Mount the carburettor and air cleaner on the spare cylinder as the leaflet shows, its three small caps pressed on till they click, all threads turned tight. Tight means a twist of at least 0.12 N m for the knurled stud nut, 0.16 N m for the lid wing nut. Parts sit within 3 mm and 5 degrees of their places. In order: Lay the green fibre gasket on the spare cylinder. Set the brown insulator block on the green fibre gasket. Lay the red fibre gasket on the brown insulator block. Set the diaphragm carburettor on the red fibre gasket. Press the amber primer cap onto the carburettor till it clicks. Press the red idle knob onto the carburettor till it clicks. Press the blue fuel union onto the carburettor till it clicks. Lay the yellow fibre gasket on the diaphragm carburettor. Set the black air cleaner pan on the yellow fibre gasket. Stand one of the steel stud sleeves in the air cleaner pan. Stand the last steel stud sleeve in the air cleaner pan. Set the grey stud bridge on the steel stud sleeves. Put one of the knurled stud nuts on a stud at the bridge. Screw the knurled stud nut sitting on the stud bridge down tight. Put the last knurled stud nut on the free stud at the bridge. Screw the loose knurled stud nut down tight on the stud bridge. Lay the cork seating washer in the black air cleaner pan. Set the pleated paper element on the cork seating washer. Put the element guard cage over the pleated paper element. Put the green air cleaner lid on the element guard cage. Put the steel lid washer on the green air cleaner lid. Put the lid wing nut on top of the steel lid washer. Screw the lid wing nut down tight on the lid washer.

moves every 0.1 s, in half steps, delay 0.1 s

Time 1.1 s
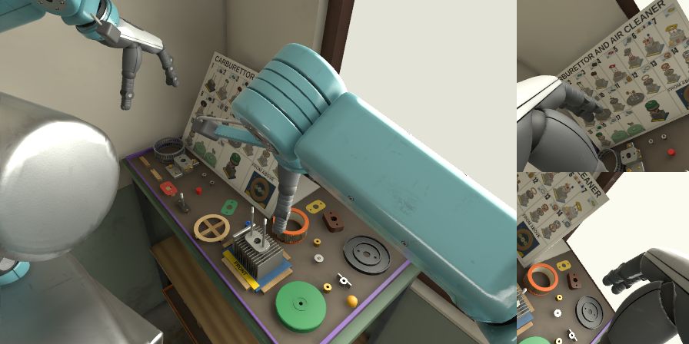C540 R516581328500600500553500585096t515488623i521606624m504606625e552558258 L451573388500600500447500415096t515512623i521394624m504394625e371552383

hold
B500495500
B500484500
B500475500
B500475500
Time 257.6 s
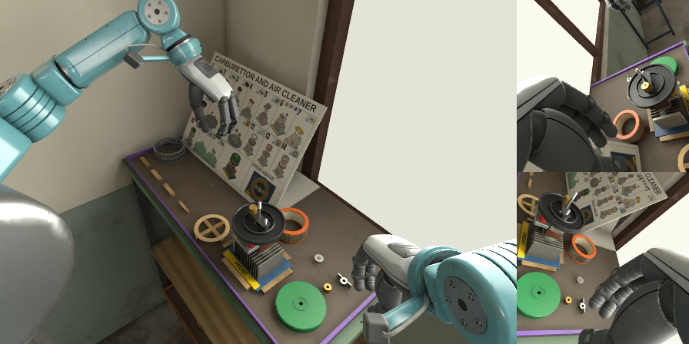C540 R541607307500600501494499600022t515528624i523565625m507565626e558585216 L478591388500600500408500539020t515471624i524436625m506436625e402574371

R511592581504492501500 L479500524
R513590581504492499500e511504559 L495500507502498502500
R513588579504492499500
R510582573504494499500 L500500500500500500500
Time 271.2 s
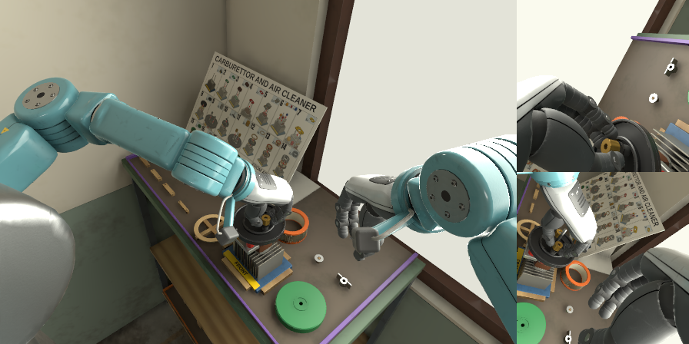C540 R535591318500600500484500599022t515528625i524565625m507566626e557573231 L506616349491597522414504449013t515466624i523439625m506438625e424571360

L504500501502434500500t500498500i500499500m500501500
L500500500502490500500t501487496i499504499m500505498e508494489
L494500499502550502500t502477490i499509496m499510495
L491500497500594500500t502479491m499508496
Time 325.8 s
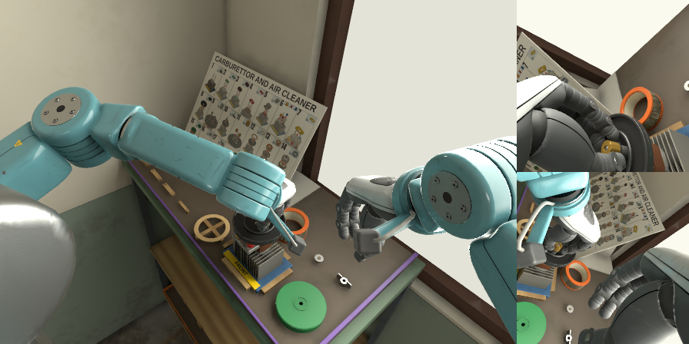C540 R535591317500600500484500599022t515528625i524565625m507566626e557572231 L507616349482597516450505414012t516467624i524440625m506441625e436570349

L494500499500598500500t503473489i498511496e422504571
L492500501500616500500t502476490
L494500501500618500500t500478491i498509496m500509496
L496500503500610500500t499482493i498509497m500508497e427536552
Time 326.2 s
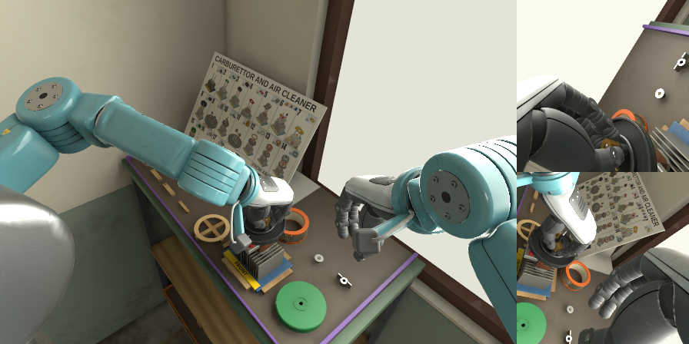C540 R535591318500600500484500599022t515528625i524565625m507566626e557572231 L506617349494597524410505457005t518462623i524443624m505443624e422572362

L498500502500600500500t497485494i498507497m500505497
L500498502500570498500t495488496i499506498m500504498
Lt493491497i499506498m501503498
L505500503500508498500t491493497i499504499m501503498
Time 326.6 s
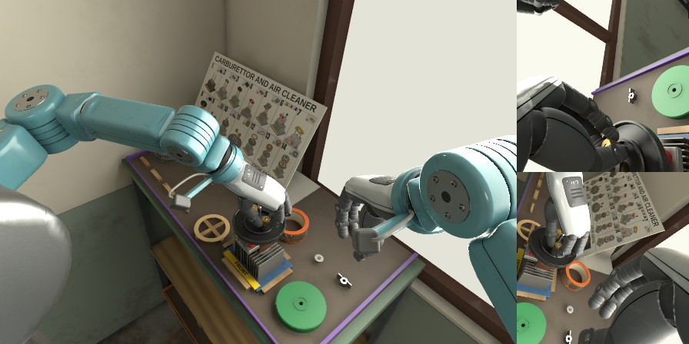C540 R535591318500600500484500599022t515528625i524565625m507566626e557572231 L506616349510597522403505524006t521462623i523443624m505441625e411579370

Lt495492497i499501499
Lt495492497
Li500501499
Lt495494498i500501500m500502499
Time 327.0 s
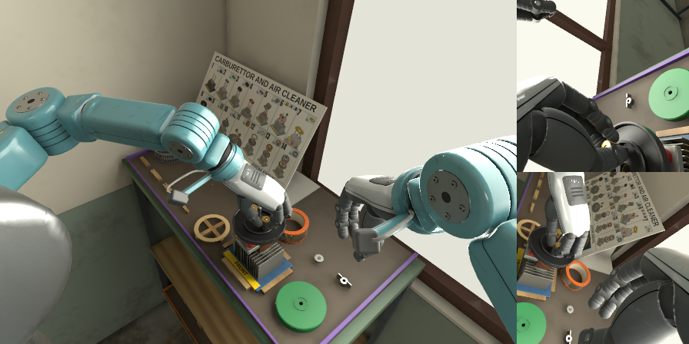C540 R535591318500600500484500599022t515528625i524565625m507566626e557572231 L506616349511597522404505527006t522463623i523443624m506441624e411580370

L505500503500496500500t494500500i500498501m500499500
L504502501500468500500t494505501i501495502m500497501
L504502501502432500500t494506501i501494501m500496501e528482483
L504500499502408500500t494506501
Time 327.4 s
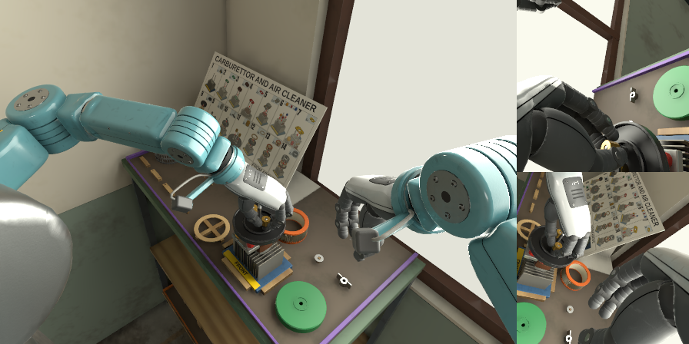C540 R535591318500600500484500599022t515528625i524565625m507566626e557572231 L506617349507597523401504510012t519466624i524440625m506439625e412578369

L506500499500392500500i500498500
L506498499502384500500t499502500
L508498501502380500500t501500500e592468417
L507500503502400500500t501495500i500504500m500504500e576478419
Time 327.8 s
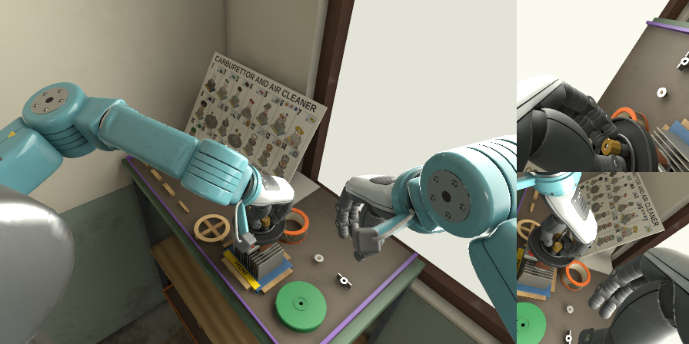C540 R535591318500600500484500599022t515528625i524565625m507566626e557572231 L506617349488597521424504435019t514470624i524437625m506437626e426573360

L504500499502448500500t501493498i499503499m500503498
L498500498500504500500t500499500i500501500m500501500
L494500499500562500500t500496499i500502499m500502499e453496546
L494500499500600500500t500493498i500503499m500504499
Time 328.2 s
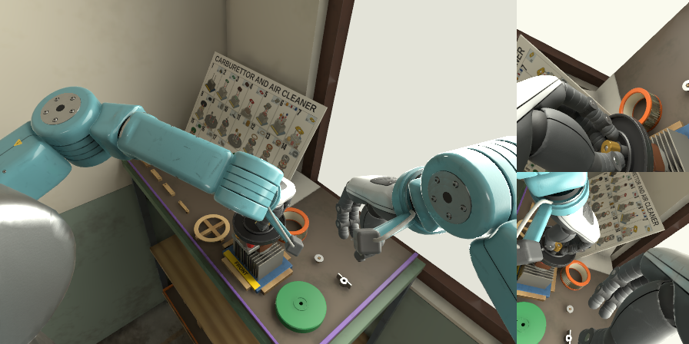C540 R535591318500600500484500599022t515528625i524565625m507566626e557572231 L507616349484597518441505419013t516467624i524439625m506439625e435570350

L491500497500616500500t500491498i499504499
L492500501500616500500t500492498e414536568
L496500503500608500500t500493498i499504500m500504499e429532550
L500500502500598500500i500504499
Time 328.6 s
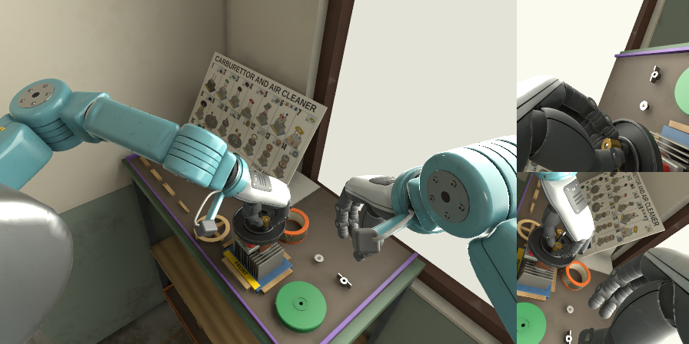C540 R535591318500600500484500599022t515528625i524565625m507566626e557572231 L506617349502597525401505489008t518463623i523440625m506441624e417574365

L502500502500564498500t498497499i500502499m500501499
L503502504500522498500t498499500i500499500m500500499e491508506
L502504502498472500500t497500499i500497500m500498499e511496494
L504504501498430500500t496501500i500497500m500498500
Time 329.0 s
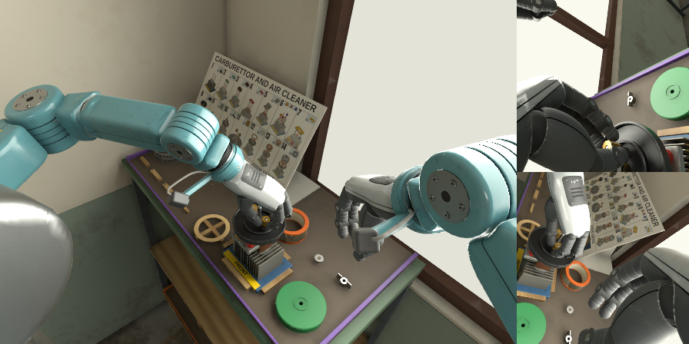C540 R535591318500600500484500599022t515528625i524565625m507566626e557572231 L506616349510597523403505522009t521465624i523441625m506440624e411579370

L504502499500406500500
L506498499502392500500
L508498499502382500500
L508500501500380500500
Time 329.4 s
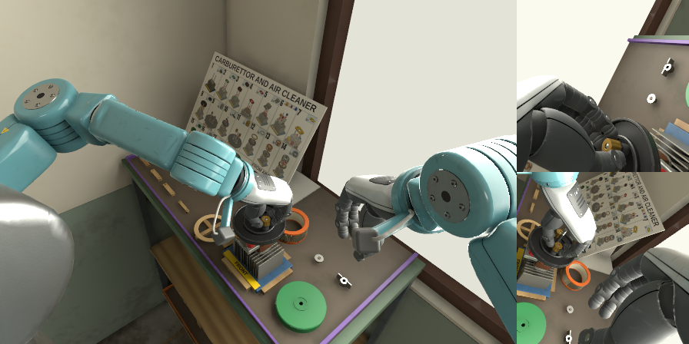C540 R535591318500600500484500599022t515528625i524565625m507566626e557572231 L506617349492597523412504452013t517466624i523439625m506439624e421573363

Re500500500 L507500503502404500500t498501500i500502501m500502501e575484423
L502500502502452500500
L500500498502510500500t499500500i500498500m500499500
L495502497500566500500t501488497i500502498m500503498
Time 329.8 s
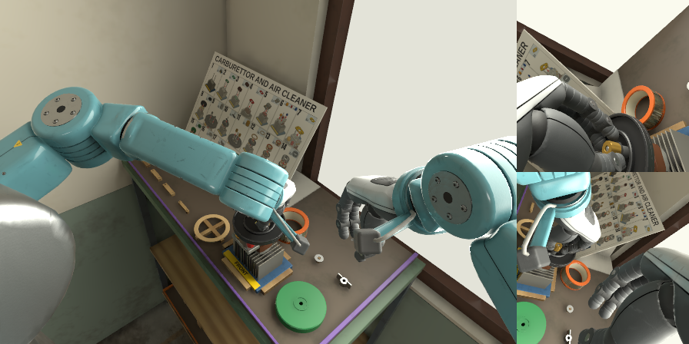C540 R535591317500600500484500599022t515528625i524565625m507566626e557572231 L507616349482597517449505414013t515468624i523440626m506440625e436569349

L491500497498602500500t502477492i499509496m500509495e417508576
L492500499498618500500t503472489i498512496m499512495e403522580
L494500503500616500500t501475489m499512495e414538568
L496500503500608500500t499478490e431536549
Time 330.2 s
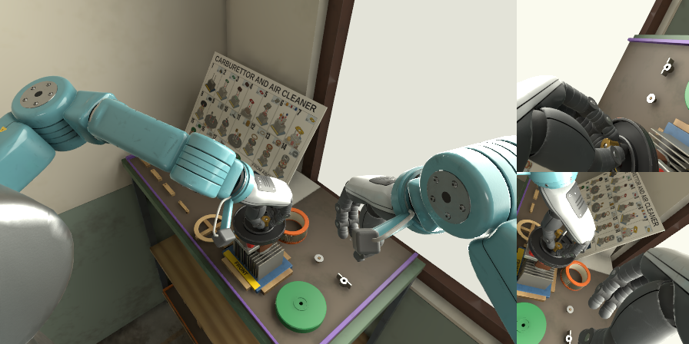C540 R535591318500600500484500599022t515528625i524565625m507566626e557572231 L506617349497597524404504471005t519462623i523442624m505442624e421571362

L501498504500596498500t497481492i499509497m501509496
L504498501500562498500t494485494m501506497
Lt491487495i499508497m501505497
L504500499500506498500t493489496i499505498m500503497
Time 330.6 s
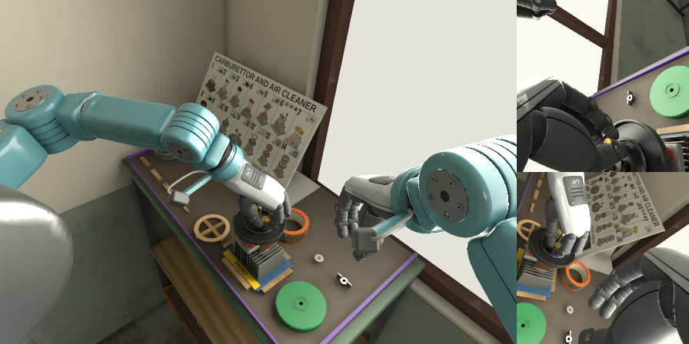C540 R535591318500600500484500599022t515528625i524565625m507566626e557572231 L506616349511597522404504526004t524461623i524441624m506443624e411579370

Lt493492497i499502499m500502498
Lt493493498i500501500m500502499
Lt494495498m500502499
L504500499500498500500t498498500i500501500m500501500
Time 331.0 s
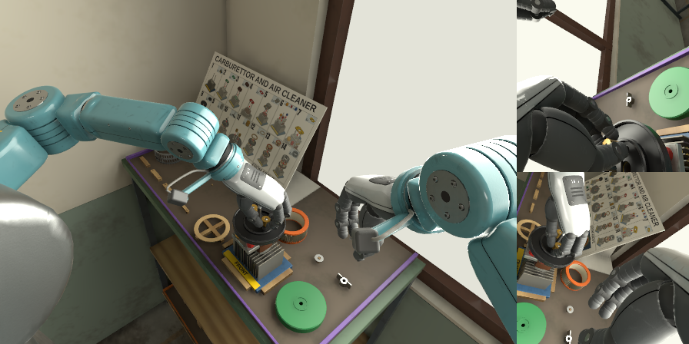C540 R535591318500600500484500599022t515528625i524565625m507566626e557572231 L506616349511597522404505527005t524462623i524441624m506442625e410579370

L504500499500492500500t500501500i500500499m500500499
L504502499500462500500i500499500m500499500e515492492
L504502497500428500500t500501500i500498500m500498500
L504500497500404500500t500501500i500498500m500498500
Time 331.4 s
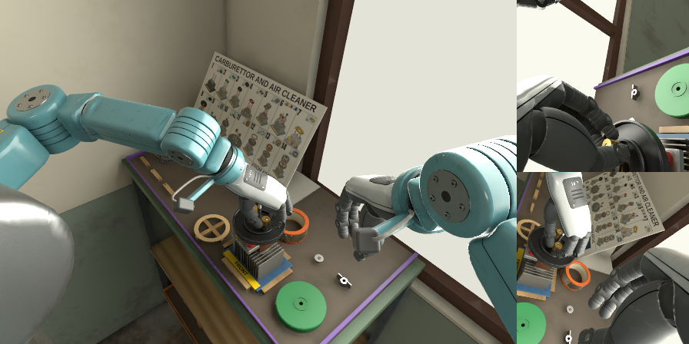C540 R535591318500600500484500599022t515528625i524565625m507566626e557572231 L506617349506597524400504507008t524463623i524440624m506441624e412578369

L506500499500390500500m500498500
L508500501502382500500i500499500
L509500503502380500500i500501500
L506498501502408500500t491503501i500501501m501502501
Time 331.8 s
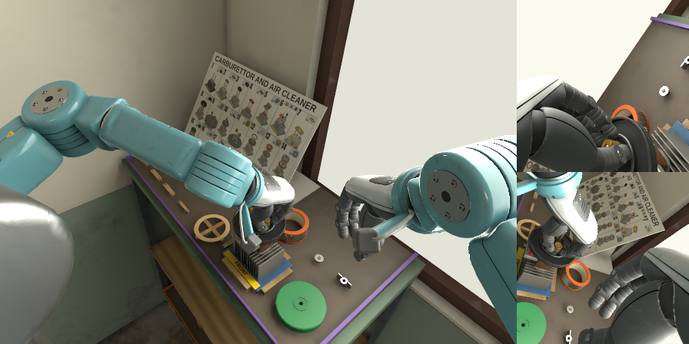C540 R535591318500600500484500599022t515528625i524565625m507566626e557572231 L507617349487597521427505432011t524465624i524439624m506439624e427571358

L502500500502456500500
L496500501500516500500i500502501
L493500497500572500500t498493499i500501500m500502499e442496554
L491500497500606500500t500486495i499504498m499504497
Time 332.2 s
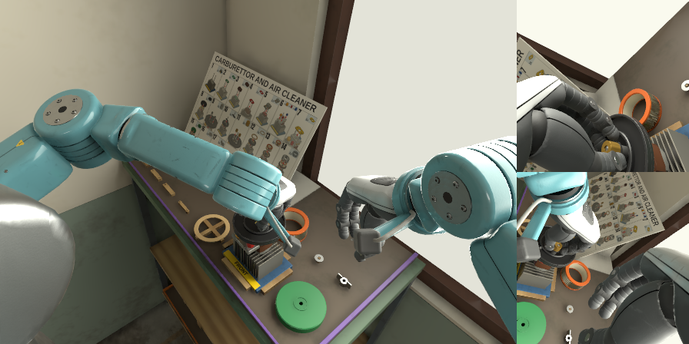C540 R535591318500600500484500599022t515528625i524565625m507566626e557572231 L507616349484597519438505421012t516468625i524440625m507441626e435571351

L491500497500618500500t501482494i499505498m499506497
L494500501500616500500t500489496i499504498e415540566
L498500502498606500500t498489496i499506498m500507497e434532545
L500500502498592500500t496488496i499508497
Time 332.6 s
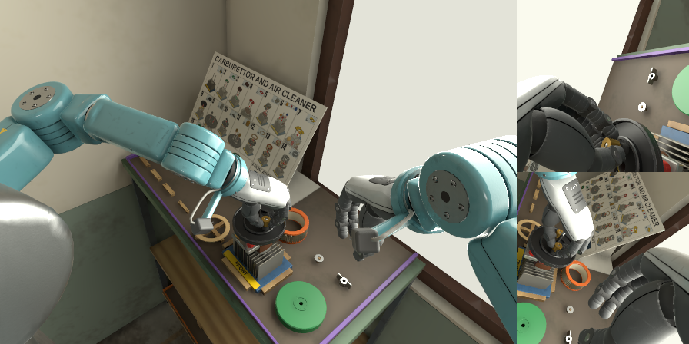C540 R535591318500600500484500599022t515528625i524565625m507566626e557572231 L506617349503597525400505493007t520462623i524440625m506442625e417576366

L502498502500558498500i499507498
Lt492488496i499505499
L504500501t490489496i499504499m500505498
L504500501500502498500t489490496i499503499m501504498
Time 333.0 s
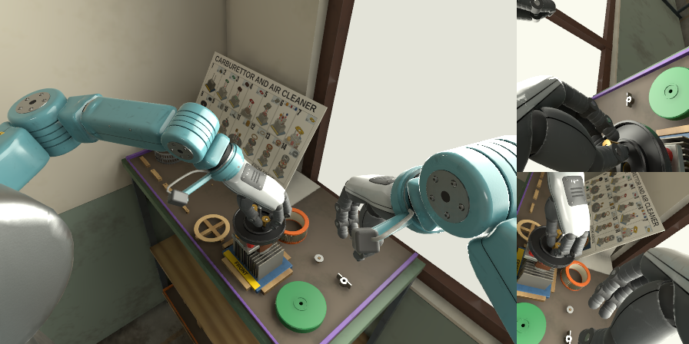C540 R535591318500600500484500599022t515528625i524565625m507566626e557572231 L506616349511597522404505526005t522463624i523442624m506442625e411580370

Lt489492497i500501499m501503498
Lt493495499i500501500m500502499
L504500501500500500500t497498500i500501500m500501500
L504502501500490500500t500501500i500500501m499500500
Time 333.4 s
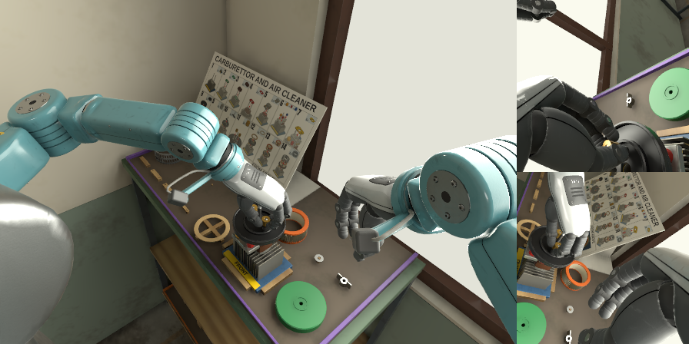C540 R535591318500600500484500599022t515528625i524565625m507566626e557572231 L506616349511597522404505527006t522463624i523442624m506442625e411581370

L502502502500458500500i500499500m500499500e513490492
L502502500500424500500t500501500i500497500m500498500
L504502497500402500500t500502500i500497500m500497500
L506500499500390500500i500497500
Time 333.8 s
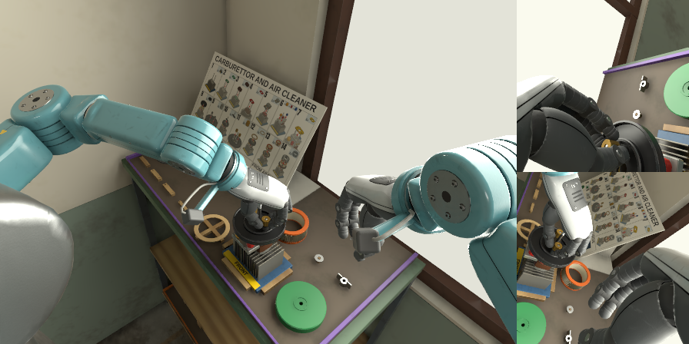C540 R535591318500600500484500599022t515528625i524565625m507566626e557572231 L506617349501597524401504488010t522465624i524440625m506440625e414578368

L508500501502382500500e589462425
L509500503502380500500t495501500m501500500e595472412
L506498501502412500500t493500500i500499500e570488430
Lt495492498i500503500m500504499
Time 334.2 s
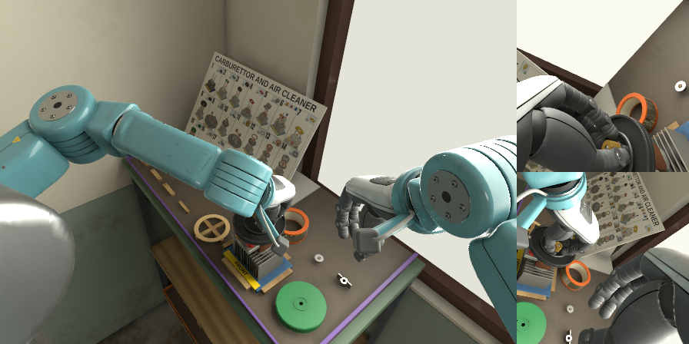C540 R535591318500600500484500599022t515528625i524565625m507566626e557572231 L507617349483597518443505418014t520467624i524438625m506438625e432571353

L496500499500522500500t499481494i499508498m500508497
L494502499500576500500t502472488i498513496m499512494
L492500499500608500500t500480492i499507497m500509496e413512579
L492500501500618500500i499506498m499510495e405526578
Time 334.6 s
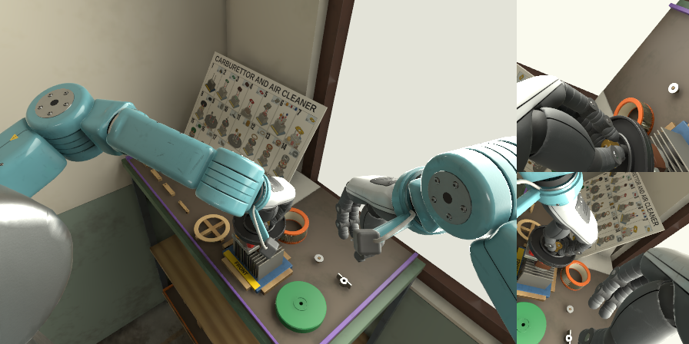C540 R535591317500600500484500599022t515528625i524565625m507566626e557572231 L506617348488597522423505437004t520461623i523443624m506441624e430571355

L494500503500616500500t495486494m500509496e417538564
L498500502500608500500t492488496e436536545
L501500504500590498500t494493497i499505498m500505498
L502500502498552498500t498498499i500501499m500501499
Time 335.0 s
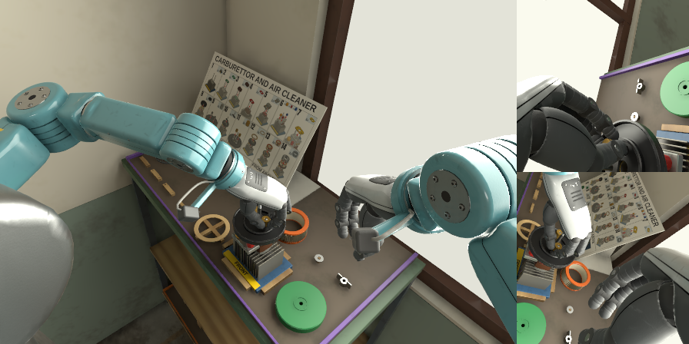C540 R535591318500600500484500599022t515528625i524565625m507566626e557572231 L506617349507597524401504512002t524460623i523442624m506443624e413577368

L502500500500508498500t498500500i500499500m500499500
L504500497500460500500t498501500i500499500m500497500e517494491
L504500497500422500500t498501500i500498500m500496500
L506500497500400500500t498501500
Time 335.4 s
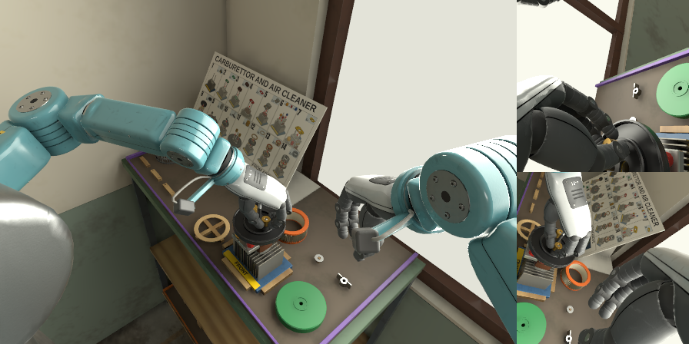C540 R535591318500600500484500599022t515528625i524565625m507566626e557572231 L506617349505597524400504504006t525461623i524440624m505441624e412579369

L508500497500388500500
L508500501502382500500e591468425
L509498503502382500500t492505501i500498501m501498501e593472412
L506498501502416500500t492504501i500502501m501502501e564484433
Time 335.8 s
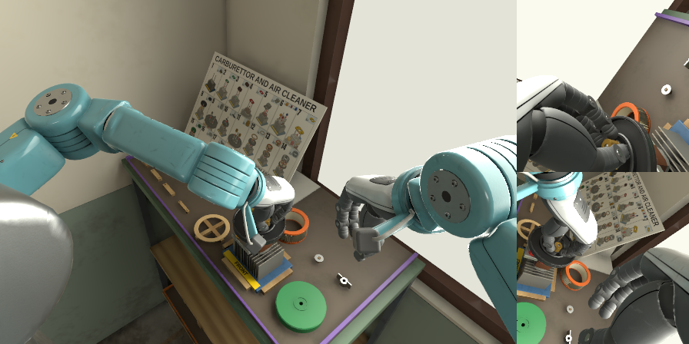C540 R535591318500600500484500599022t515528625i524565625m507566626e557572231 L506617349486597520430504429010t523464623i524438624m505439624e428572358

L502500502502468500500t493503501
L496500501502530500500t497501500i500502500m500501500
L493500497500580500500t500487496i499504498m500504498
L491500497500608500500t502474490i498511496m499510495e413510577
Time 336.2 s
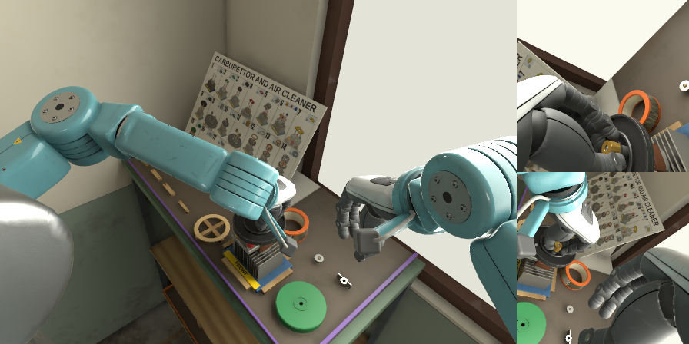C540 R535591318500600500484500599022t515528625i524565625m507566626e557572231 L507616349485597520435505424013t516468624i524440625m506440625e434570352

L494500499500618500500t503472489i498512496m499512495e407526576
L496500501500614500500t501476490
L498500502498604500500t498479492i498511496m500510495e434538545
L501500504498588498500t495484493i498509496m501508496
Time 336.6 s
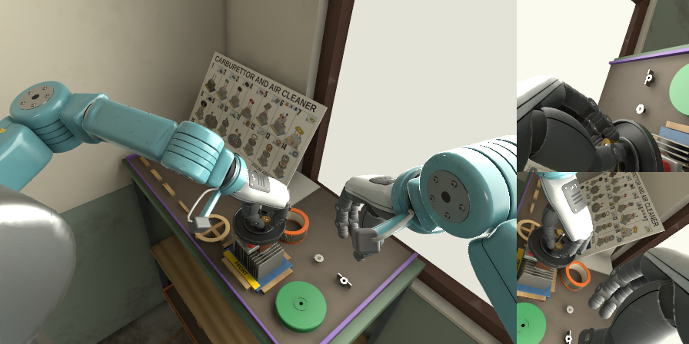C540 R535591318500600500484500599022t515528625i524565625m507566626e557572231 L506617349503597525400504496003t522460622i523442625m505443624e416576367

L504500501500550498500t491489495i499507497m501505497
L504500499500518498500t488493497i500505498m501502498
Lt492495498i500504499m501500499
L504500499t492495499i499503499
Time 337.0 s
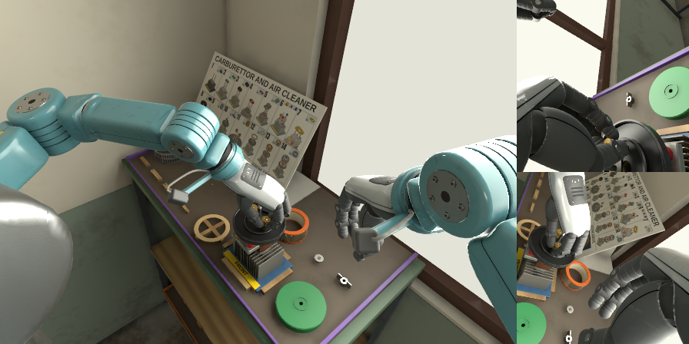C540 R535591318500600500484500599022t515528625i524565625m507566626e557572231 L506616349511597522404505527003t525460622i524441625m505444624e411580370

Lt494495499i499503499
Lt493499500i500501499m500499500
Lt492505501i500498500m500495501
Lt492508501i500497500m500494501
Lt491508501i500497501m501494501
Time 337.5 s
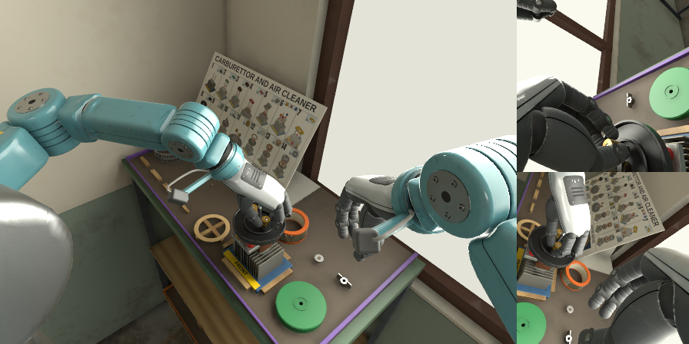C540 R535591318500600500484500599022t515528625i524565625m507566626e557572231 L506616349511597522404505527010t523464624i524439625m506440625e411580370

Lt491506501
L502500502500488500500t492503500m500499500
L502502502500450500500t492501500e520488489
L505502503500416502500
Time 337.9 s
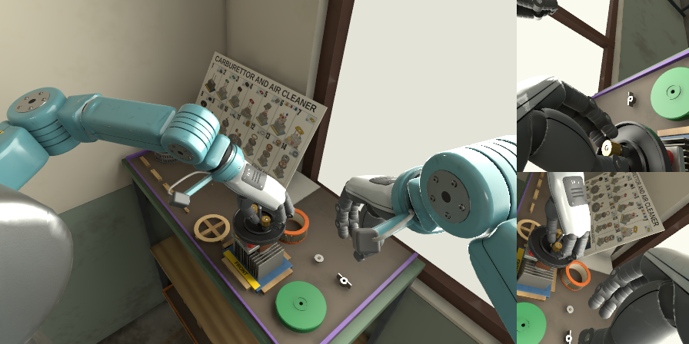C540 R535591318500600500484500599022t515528625i524565625m507566626e557572231 L506616349509597523402505519021t515472625i524437626m506436625e411580370

L506502501500396500500t496499499
L506500499500386500500t499498500
L506498499502380500500t503498500e591464423
L506498499502382500500t504498500i500502500m500501500e593472412
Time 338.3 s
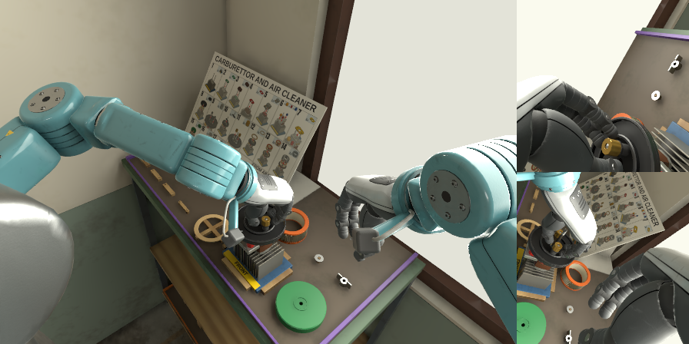C540 R535591318500600500484500599022t515528625i524565625m507566626e557572231 L506617349490597522417504444020t510471624i524437626m506436625e423574362

L504498497502420500500t504494500i500506500m500505500
L500498498502468500500
L498502500t501495500i500506500m500505500
Lt501498499i500503499m500501499
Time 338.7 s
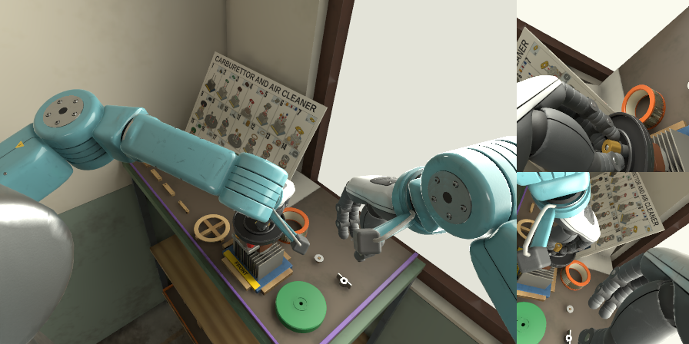C540 R535591318500600500484500599022t515528625i524565625m507566626e557572231 L507616349482597516452505413011t515467625i524441626m506440625e436570350

L500500500500500502500t502485495i498508497m500506497
L500500500500502502500t503473488i497513494m499510494
L498500500500540500500t504470486i497515493m499512494
L496500501500588500500t504476490i498512495m500509496e429500566
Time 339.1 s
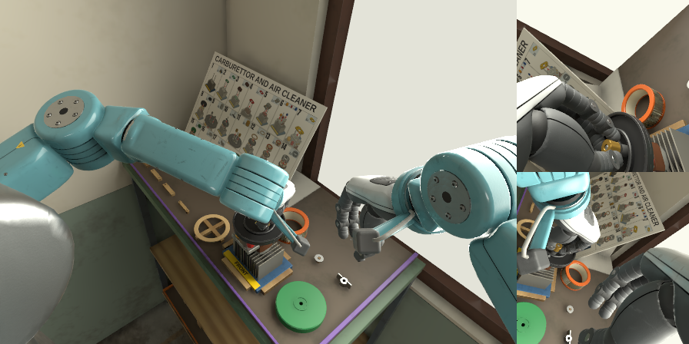C540 R535591318500600500484500599022t515528625i524565625m507566626e557572231 L507617349482597517448505415006t514464624i524443625m506443624e436570349

L494500503498614500500t504476490i498512495m500509496
L496500503498620500500t501474488i497514495m500509496
L498500502500614500500t498473487i496516493m500509495e422538559
L499500504500604498500t496475488m500506496e440530540
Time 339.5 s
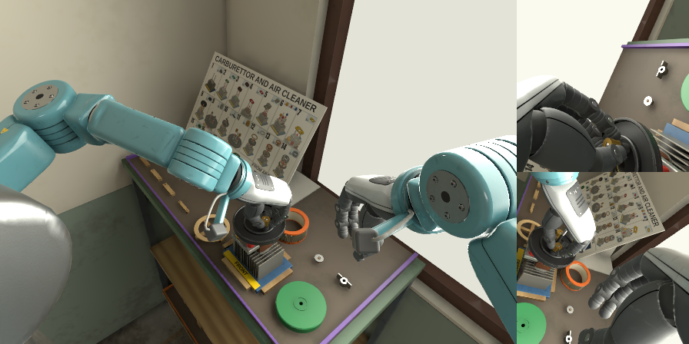C540 R535591318500600500484500599022t515528625i524565625m507566626e557572231 L506617349499597525402504479003t521462623i525442626m505446623e420574364

L503500504500584498500t494477490m500505497
L504500501500546498500t490479491m500504498
L504500501500516498500t494479491i496514494m500505496
Lt493481492i497514495m500504497
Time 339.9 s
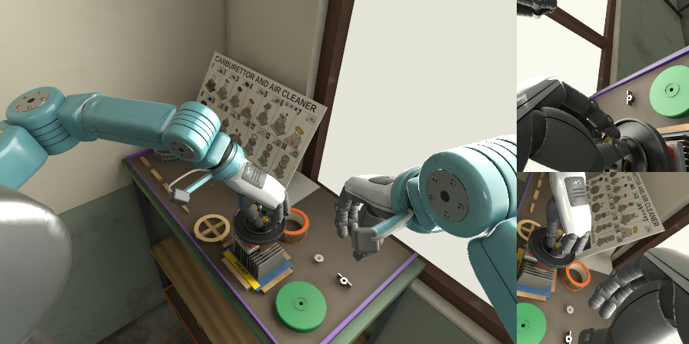C540 R535591318500600500484500599022t515528625i524565625m507566626e557572231 L506617350510597522404504526001t526461622i525441626m505447623e411580370

Lt492483493i497513495m500503497
Lt495490496i498508497m500502498
Lt499498500i499501500m500501500
Lt500501500i500499500m500499500
Lt499502500i500499500m500498500
Li500498499m500496500
Lt499502500i500498500
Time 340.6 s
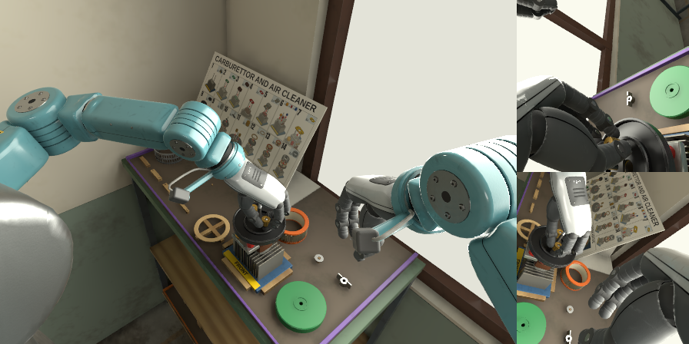C540 R535591318500600500484500599022t515528625i524565625m507566626e557572231 L506617350511597522404505527005t527463623i524439626m505447623e411580370

Lt499503500i500497500m500496500
hold
L500502500500486500500t499502500
L502502498500448500500e520480487
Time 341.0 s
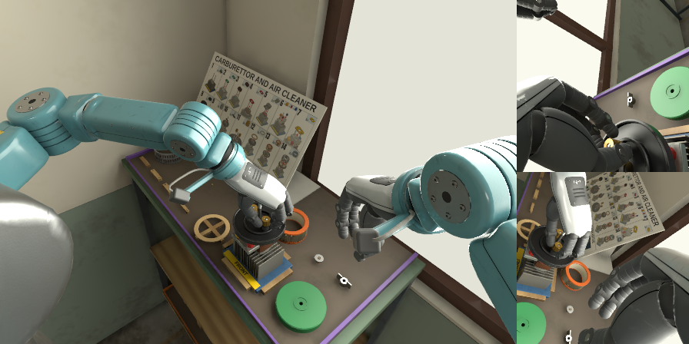C540 R535591318500600500484500599022t515528625i524565625m507566626e557572231 L507617350511597522404505527011t527466623i524436626m505443623e411580370

L503500495500416500500
L506498497500398500500t498500501m500499501
L504498499500388500500t494502502m501497502
L504500499502380500500t492502502i500501500m501496502e593466422
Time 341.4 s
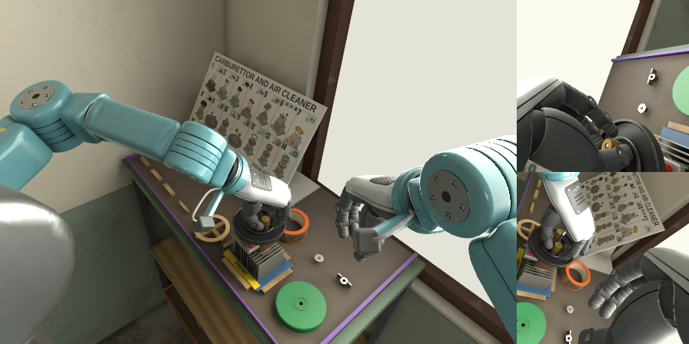C540 R535591318500600500484500599022t515528625i524565625m507566626e557572231 L507617349498597524404505474013t526467623i524436626m505442623e418574365

L506498499502382500500t491502501i499503500m501498502
L504498499502420502500i499507500m501503501
L500500500502468502500
Lt499498499i500502499m500501499
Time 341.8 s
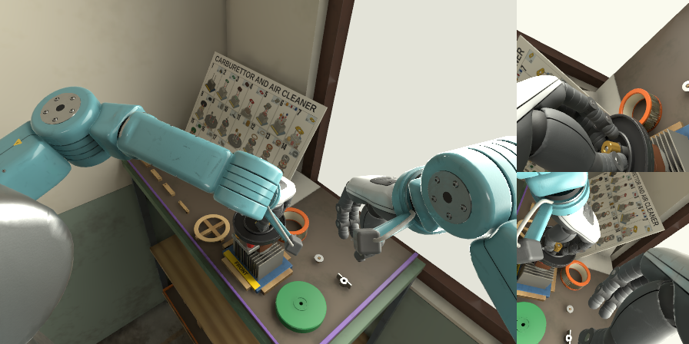C540 R535591317500600500484500599022t515528625i524565625m507566626e557572231 L507617349482597516449505414015t516469625i524439626m506439626e436570350

Lt500492498i500502498m499503498
L500502498500500500500t500491498
L500500500500502500500t500491498i499504499m500503499
L498500500500540500500i499504499m500504499
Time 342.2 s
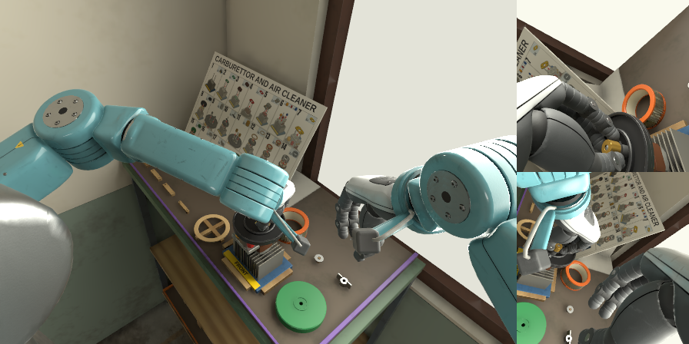C540 R535591318500600500484500599022t515528625i524565625m507566626e557572231 L507617349481597516452505413010t515466624i524442625m506441625e436570349

L496500501500588500500t501491498i499505499e429498566
L494500501498614500500t501490497m500504498
L494500503498620500500t500488496i499506498m500504498
L496500503500612500500t498488496i499508497m500504498e421542561
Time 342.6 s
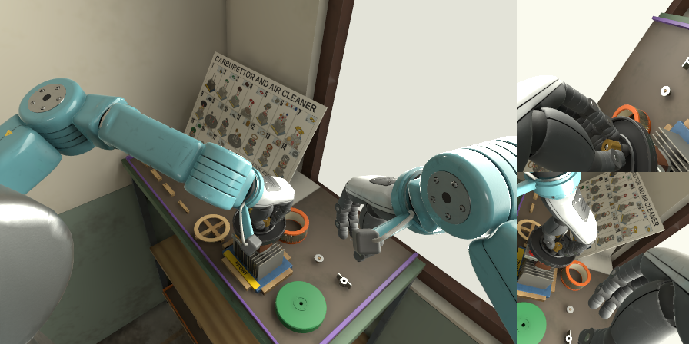C540 R535591318500600500484500599022t515528625i524565625m507566626e557572231 L506617349492597523414505449007t517465624i523442625m506443624e424571360

L499500504500604500500t496488496e441532540
L501500504500584498500t494488496i498510497
L501500504499546496500t492487496m500503499
Lt494485495i498509497m500505498
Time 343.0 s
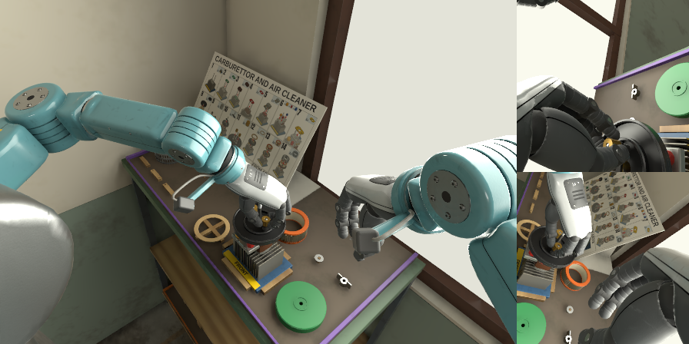C540 R535591318500600500484500599022t515528625i524565625m507566626e557572231 L506617349509597523402505521006t523464624i524441625m506445624e411579370

Lt494483494m500506497
hold
L503502504t496489496i499505498m500504498
Lt499498500i500501500m500501500
Lt500501500i500499500m500499500
Lt499502500i500499500m500498500
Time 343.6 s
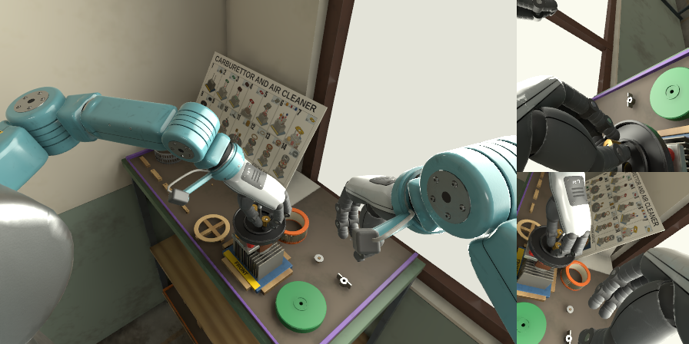C540 R535591318500600500484500599022t515528625i524565625m507566626e557572231 L506616349512597522404505527007t524464624i524441626m506444625e411580370

Lt499503500i499498500m500497500
Lt499503500i499497500m500497500
Lt499504500m500497500
Li500498500
Lt499503500
